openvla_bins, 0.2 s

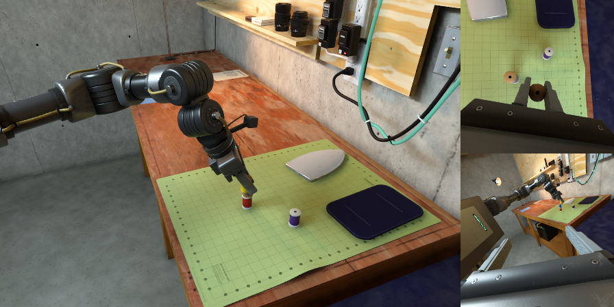R -319 306 140, 17 -42 89, 98 17 -11, 110. L 46 73 775, 51 69 51, 15 51 -85, 26. Camera 1489, -2 -85 -52

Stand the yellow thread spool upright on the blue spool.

128 128 128 128 128 128 255 130 123 132 128 127 127 0
